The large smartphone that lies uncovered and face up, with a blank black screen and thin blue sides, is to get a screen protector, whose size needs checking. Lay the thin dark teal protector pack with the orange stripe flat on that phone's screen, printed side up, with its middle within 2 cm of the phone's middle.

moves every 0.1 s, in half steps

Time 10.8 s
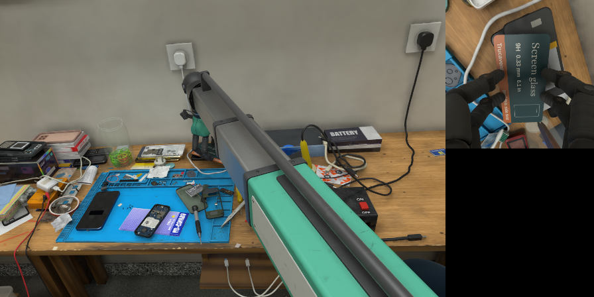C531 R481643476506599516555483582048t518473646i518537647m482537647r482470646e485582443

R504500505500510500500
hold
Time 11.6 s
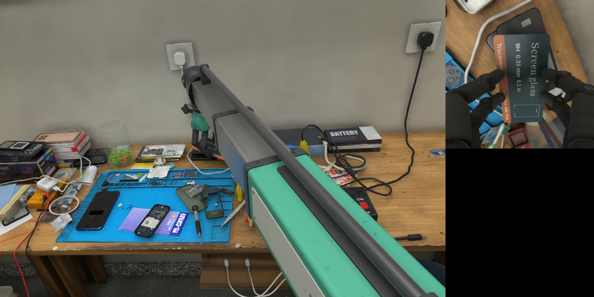C531 R482638477507599515559483579048t518472646i518537647m482537647r482470646e485579443

R500452500e498456499
R500460500e498460499
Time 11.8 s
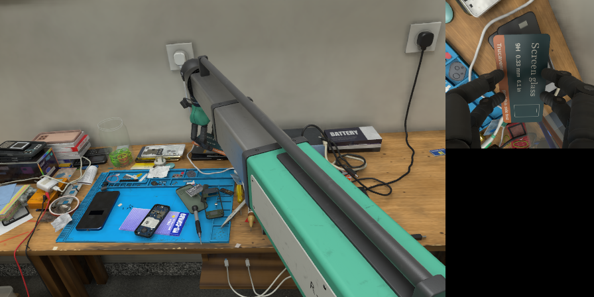C531 R482633477507599515559483579049t518472646i518537647m482537647r482470646e485574443

R500476500e498476499
hold
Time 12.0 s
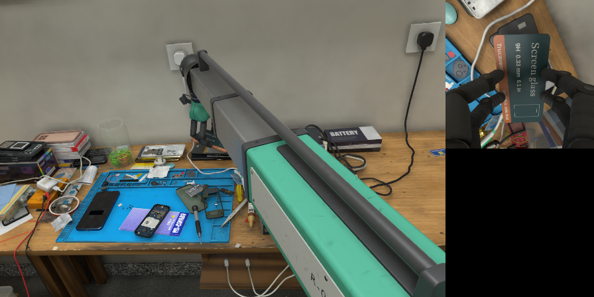C531 R482631477507599515559483579049t518472646i518537647m482537647r482470646e485571443

hold
hold
hold
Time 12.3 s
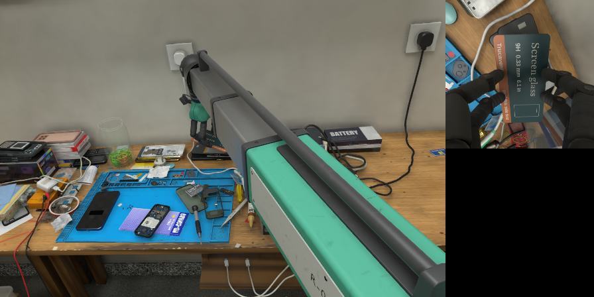C531 R482631477507599515559483579049t518472646i518537647m482537647r482471646e485571443

R485500490500506500500
R466500478499512502500
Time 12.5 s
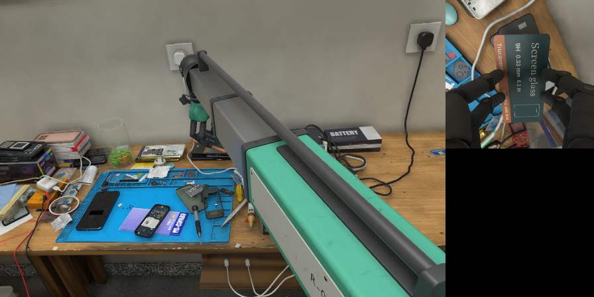C531 R481631476507599515560484578049t518472646i518537647m482537647r482471646e484571443

R444500464498518504500
R427502453497524505500
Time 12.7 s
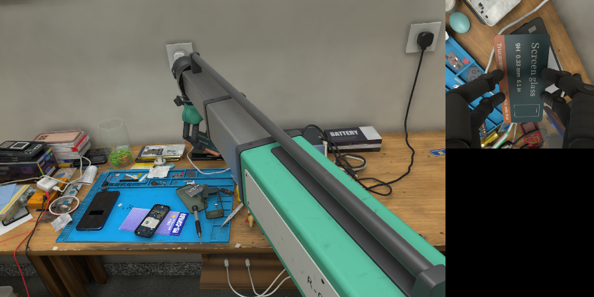C531 R475631472507599514565485574049t518472646i518537647m482537647r482471646e479571440

R411502441496530507500
R403502434496534507500
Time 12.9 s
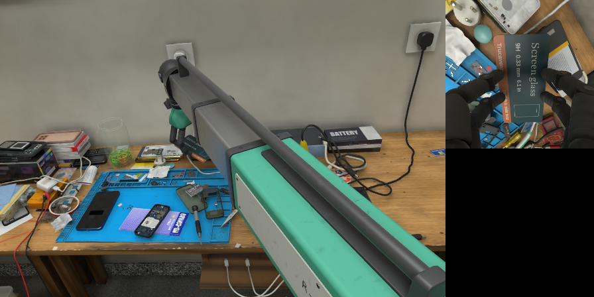C531 R465632466506599512574487566049t518472646i518537647m482537647r482471646e472571435

R397500433496536507500
R395502433496536507500
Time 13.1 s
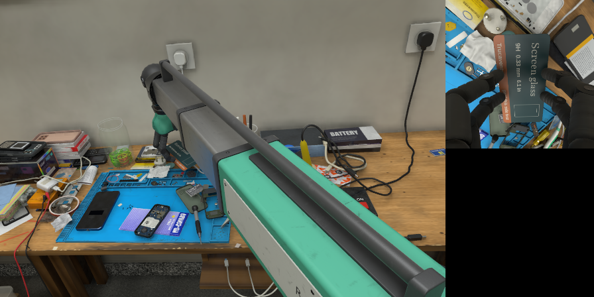C531 R454632458505599510582490556049t518472646i518537647m482537647r482471646e462571430

R396502431495536506500
R398502432495536504500
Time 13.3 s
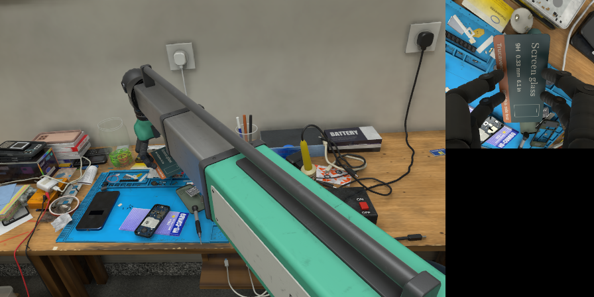C531 R443632450504600508589493544049t518472646i518537647m482538647r482471646e453571424

R397500433495538504500
R397500433495538506500
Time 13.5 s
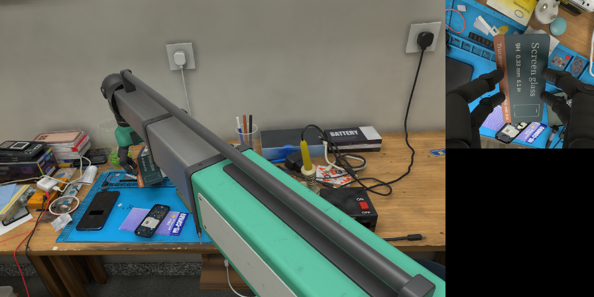C531 R431632443504600506595494531049t518472646i518537647m482538647r482471646e443571418

R397500433495536506500
R399500434495534504500
